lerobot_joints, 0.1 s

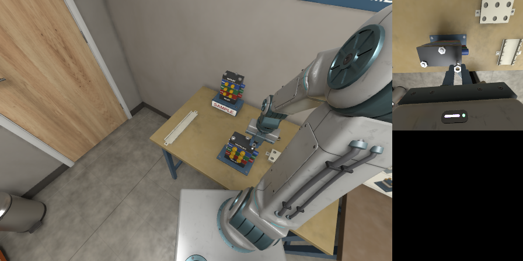R joints 38 6 22 140 -4 34 -164, 352 -90 241, 0 0 -100, -48 -88 0, 16. Torso joints 607. Base. Camera -4 153 809, 59 2 -80, 3 -100 0
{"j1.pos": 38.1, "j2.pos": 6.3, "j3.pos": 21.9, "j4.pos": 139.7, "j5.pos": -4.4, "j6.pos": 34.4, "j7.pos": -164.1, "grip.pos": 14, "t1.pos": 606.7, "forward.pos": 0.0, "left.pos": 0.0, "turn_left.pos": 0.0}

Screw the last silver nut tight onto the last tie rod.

{"j1.pos": 37.5, "j2.pos": 8.4, "j3.pos": 21.4, "j4.pos": 140.4, "j5.pos": -6.3, "j6.pos": 31.6, "j7.pos": -162.4, "grip.pos": 0, "t1.pos": 606.7, "forward.pos": 0.0, "left.pos": 0.0, "turn_left.pos": 0.0}
